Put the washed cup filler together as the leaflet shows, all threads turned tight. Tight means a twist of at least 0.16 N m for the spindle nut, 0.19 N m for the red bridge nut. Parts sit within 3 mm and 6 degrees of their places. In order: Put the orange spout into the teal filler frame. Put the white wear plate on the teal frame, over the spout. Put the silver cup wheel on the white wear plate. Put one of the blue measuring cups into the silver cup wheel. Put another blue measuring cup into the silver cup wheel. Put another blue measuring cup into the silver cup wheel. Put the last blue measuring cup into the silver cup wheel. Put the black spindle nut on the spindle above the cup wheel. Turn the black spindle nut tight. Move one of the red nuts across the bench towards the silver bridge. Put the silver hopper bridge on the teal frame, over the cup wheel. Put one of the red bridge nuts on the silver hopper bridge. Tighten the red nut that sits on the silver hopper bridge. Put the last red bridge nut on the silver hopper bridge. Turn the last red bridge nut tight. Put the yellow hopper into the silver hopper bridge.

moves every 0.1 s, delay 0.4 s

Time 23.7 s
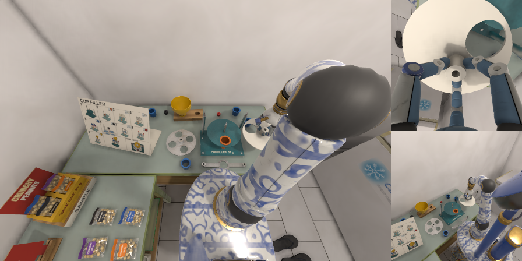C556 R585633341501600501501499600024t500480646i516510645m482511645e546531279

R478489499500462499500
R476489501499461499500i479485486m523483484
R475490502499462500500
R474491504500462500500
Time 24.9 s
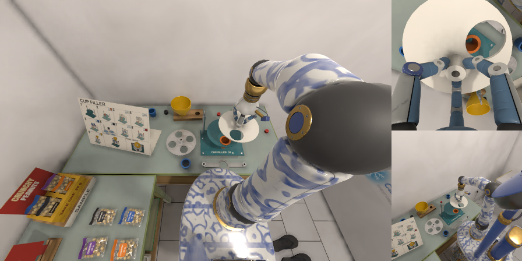C556 R551622349501600501401501484024t500480646i516510645m482510645e540530272

R499503502501500501500
Ri480485487
hold
R500501500
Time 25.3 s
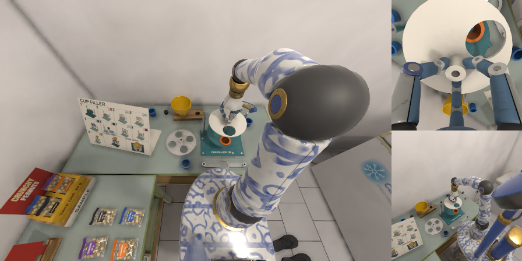C556 R543628356501600501407501464024t500480646i516510645m482510645e539531281

R501507500501500499500
R502513500502499498500
R501515500
R501514500
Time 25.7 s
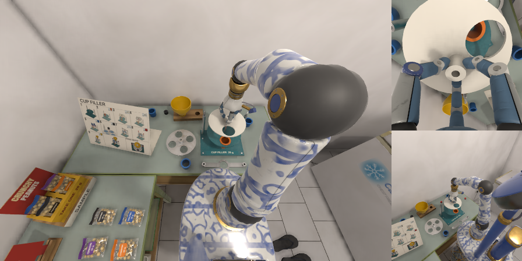C556 R543628356501600501407501464024t500480646i516509645m482510645e539531281

R501509500
hold
hold
hold
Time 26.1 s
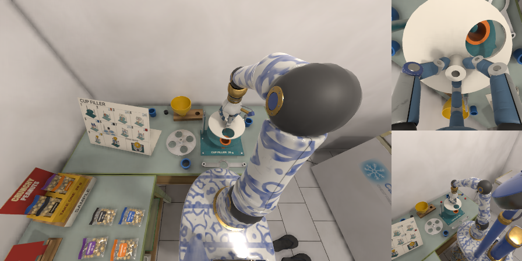C556 R544634356502600503407503463024t500480646i516509645m482510645e539532283

hold
R500510500
R500522500
R501529500
R501531500
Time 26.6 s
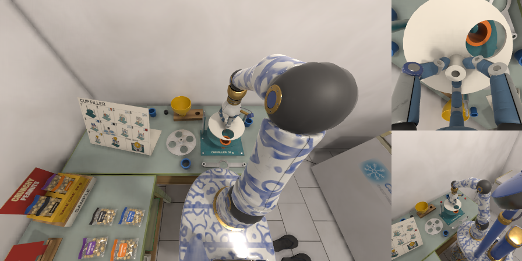C556 R544635356502600503407503463024t500480646i516509645m482510645e539532284

R501525500i481485488m523482484
R501518500t500516492i485488491m518486489
R501509500t500506498i495496498m506495497
R501502500t500499500i500501500m499500500
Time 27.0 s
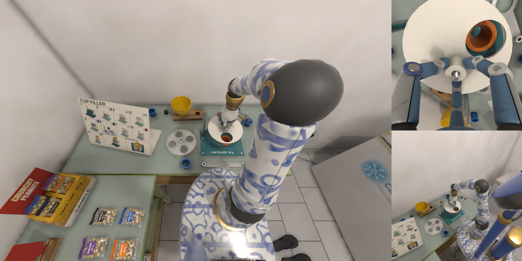C556 R544647356502600503407503463024t500480646i516509645m482510645e539534290

Rt500499500i501500500m499500500
Rt500498500i501500500m499500500
Rt500498500i502500500m499500500
Rt500494500i506502500m495502500
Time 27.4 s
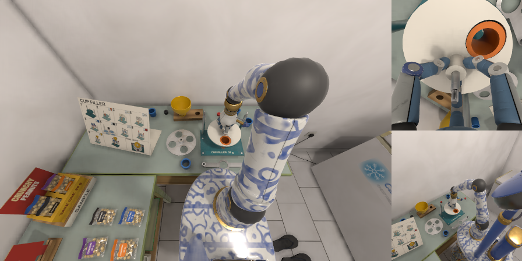C556 R544652356502600503407503463026t500479646i517510645m481511646e539535293

Rt500492500i510505500m492504500
Rt500493500m492504500
Ri505503501m496503501
hold
hold
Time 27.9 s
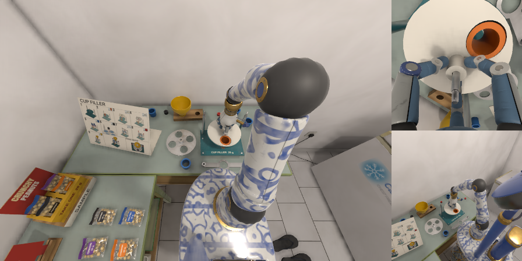C556 R544652356502600503407503463034t500474646i521512646m478513646e539535293

R500488500t500499500
R499474500
R496462498
R492457497
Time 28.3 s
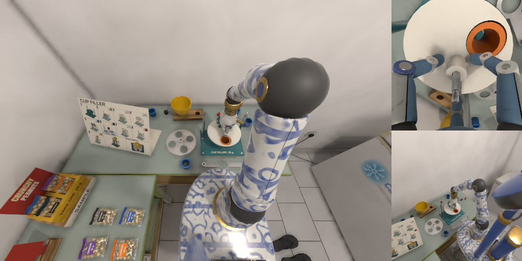C556 R544652356502600503407503463048t500469646i528516647m472517647e539535293

R483461493
R474471489499500500500
R463492484
R455512481499500501500
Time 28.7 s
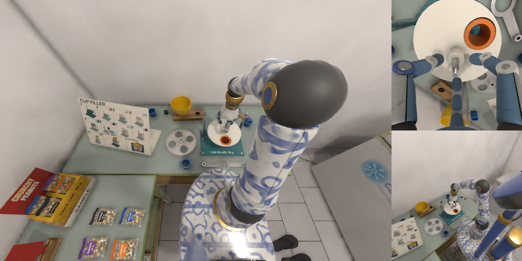C556 R542637356502600503407503463048t500468646i528516647m472517647e539532283

R452527481498501501500
R452535482
R451539487499500501500
R451539492e479510528
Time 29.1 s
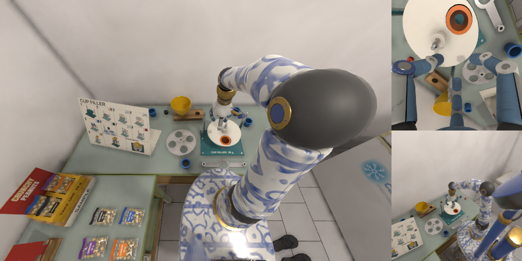C556 R527632349502600503407503463048t500468646i528516647m472517647e537530277

R451539501499500502500e473515534
R452538511
R455536521
R458533527500501501500
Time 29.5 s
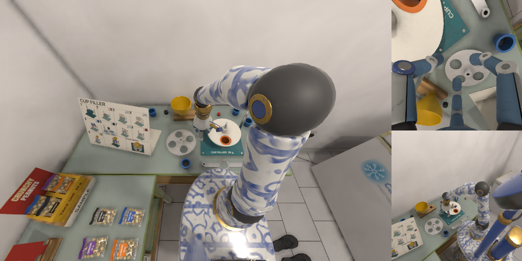C556 R505649343502600501407502464048t500468646i528516647m472517647e529533286

R467526524
R478518518
R490509510
R497503504
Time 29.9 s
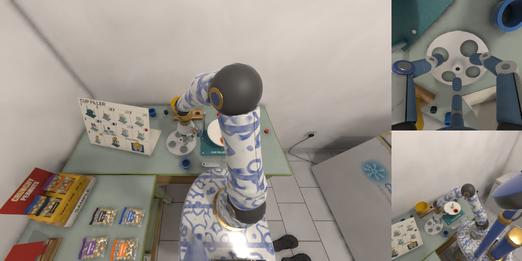C556 R485665351502600499407501464048t500468646i528516647m472517647e516544303

hold
hold
R499508500
R499516501
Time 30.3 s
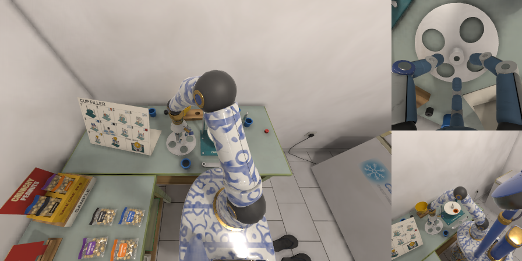C556 R479670356501600500406501465048t500468646i528516647m472517647e512550309

R499520502
R499520501
R499519500
R500516500
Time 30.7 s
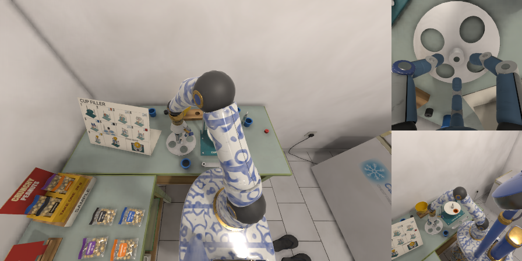C556 R478675356501600500407501464048t500468646i528516647m472517647e511551310

R501509500
hold
hold
Rt500502501i497499500m503498500
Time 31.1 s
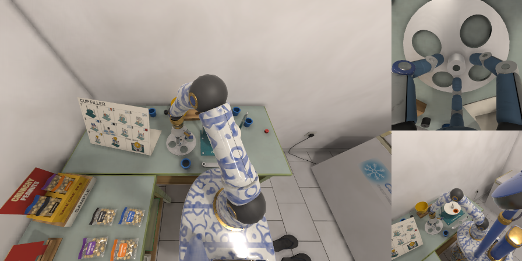C556 R478682356501600500407501464048t500468646i528516647m472517647e508556314

Rt500507501i493496500m508495500
Rt500511500i490494500m511493500
Rt500513500i490494500m511493500
Rt500512500i489494500m510494500
R500500500t500503498i495497497m507496496
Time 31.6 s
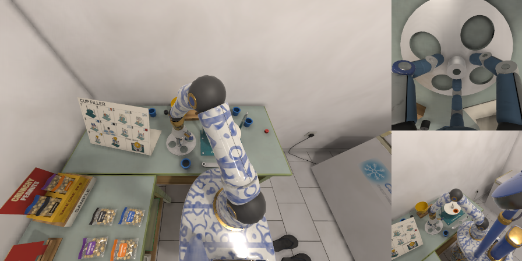C556 R478683356501600500407501464046t500469647i527515647m473516647e508556315

Rt500509494i488493492m514491490
Rt500516490i480489486m522487484
Rt500514492i483491489m519489488
Ri484492491
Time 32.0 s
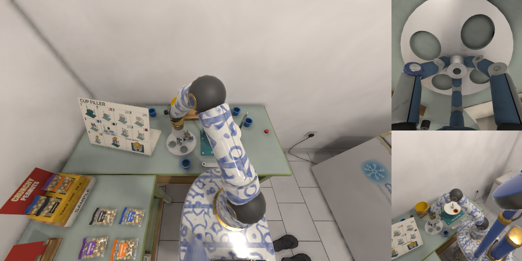C556 R478682356501600500407501465026t500479648i518510648m481511649e508556315

Rt500513494
Rm518489490
hold
hold
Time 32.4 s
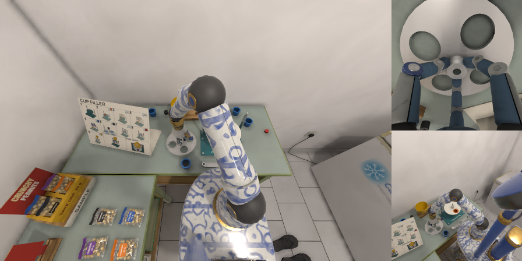C556 R478683356501600500407501464025t500479645i518509645m482510646e508556315

hold
R500498500
hold
R500498500
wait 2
R502488499
R505475497
R510461492500501500500
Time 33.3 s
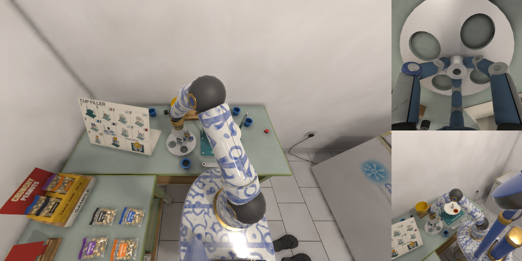C556 R478683356501600500407501464025t500479646i518509645m482510646e508556315

R515449488500502500500t500514493i482492490m519488489
R519444485500503500500t500516492i480490489m522487487
R521443484499505500500t500518490i477489486m524485484
R522443484499506500500t500519490i476488485m525485483
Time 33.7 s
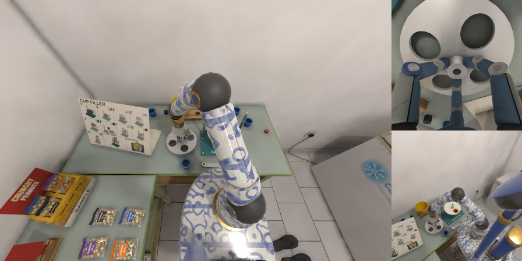C556 R480673355501600500406501465025t500479646i518509645m482510646e512550309

R523444484499507500500
R527445486499508499500
R531448490499508499500
R537452495500508500500
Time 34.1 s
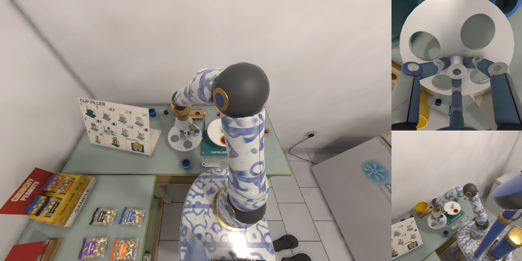C556 R489648348500600501404500472024t500480645i517510645m482510646e524536292

R543456500500508500500
R549467508499507499500
R554478515499507499500
R557489521499507500500
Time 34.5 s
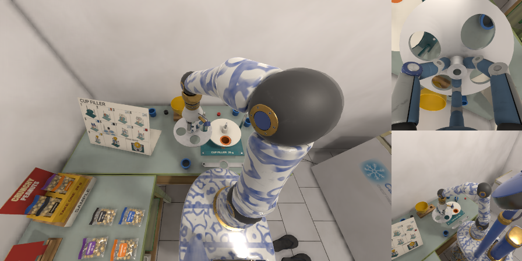C556 R505623344500600501401500485024t500480645i517510645m482510646e533530274

R556499523500506500500
R549513521500504499500
R540524517500503499500
R525528511
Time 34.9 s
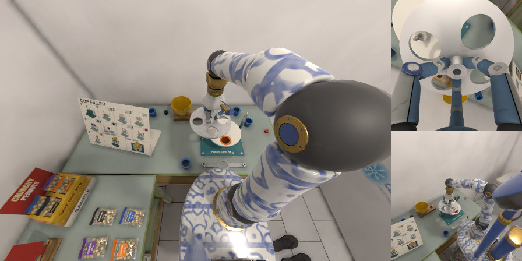C556 R526615349499600500400499495024t500480645i517510645m482510646e537529271

R512525505501501499500
R503515501
hold
hold
